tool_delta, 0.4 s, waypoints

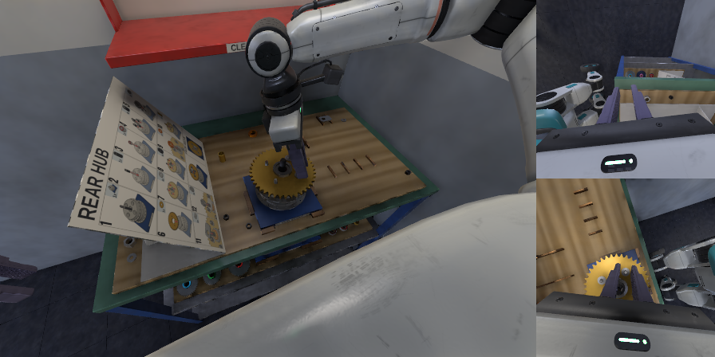R 81 350 307, 31 95 -4, -13 0 -99, 25. L -405 357 64, 9 99 5, -49 0 87, 27. Base. Head -24 52. Camera 501, 0 79 62, 100 0 0

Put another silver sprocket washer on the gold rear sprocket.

R534435501512505465500 L500500500 B500500500 E500500
